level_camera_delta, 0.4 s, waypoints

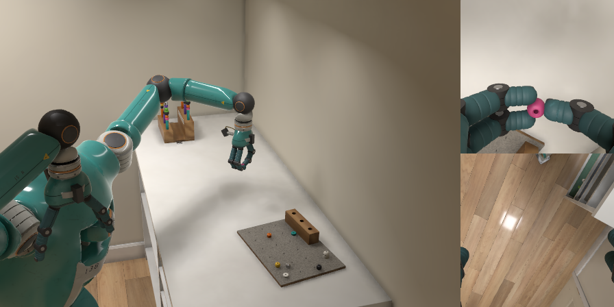R -307 606 883, -1 100 0, 71 0 71, 126, tips 0 -75 146, 12 74 147, -12 74 147. L 45 828 1629, 0 100 -1, 58 1 81, 5, tips 0 13 129, 12 -9 130, -12 -9 130. Base. Camera 1772, 0 43 90, 100 0 0

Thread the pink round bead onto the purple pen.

R500500500 L492497515500500500495t500497499i500503499m500503499
